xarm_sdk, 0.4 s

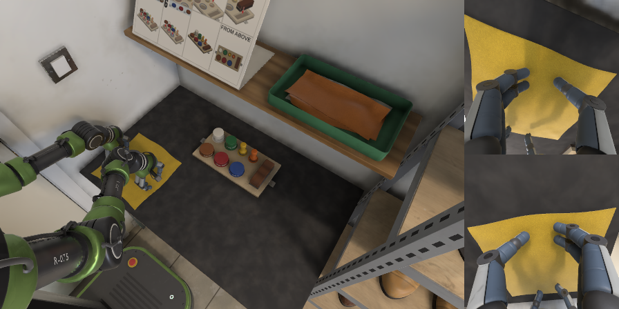R 427 89 26, 0 0 -100, -100 7 0, 38, tips 0 -28 145, 12 27 147, -12 27 147. L 435 266 27, 0 0 -100, 97 23 0, 38, tips 0 28 146, 12 -27 147, -12 -27 147. Base. Camera 210 -426 991, 43 30 -85, 59 -81 1
right.set_servo_cartesian([427.1, 89.4, 26.4, 179.9, -0.1, -94.0])
right.set_gripper_position(254)
right.move_thumb(0.0, -28.1, 145.4)
right.move_index(11.5, 26.7, 146.6)
right.move_middle(-11.5, 26.7, 146.8)
left.set_servo_cartesian([434.9, 265.8, 26.6, -179.8, 0.2, 103.1])
left.set_gripper_position(255)
left.move_thumb(0.0, 27.9, 145.6)
left.move_index(11.5, -27.0, 146.7)
left.move_middle(-11.5, -27.0, 146.9)
base.move(0.0, 0.0, 0.0)

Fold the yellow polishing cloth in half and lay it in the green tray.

right.set_servo_cartesian([426.7, 88.8, 16.0, 179.8, -0.1, -94.1])
right.move_thumb(0.0, -28.2, 145.3)
right.move_index(11.5, 26.8, 146.5)
right.move_middle(-11.5, 26.8, 146.8)
left.set_servo_cartesian([435.3, 266.0, 15.2, -179.9, 0.1, 103.1])
left.set_gripper_position(254)
left.move_thumb(0.0, 28.0, 145.5)
left.move_index(11.5, -26.7, 146.6)
left.move_middle(-11.5, -27.1, 146.8)
base.move(0.0, -0.2, 0.0)
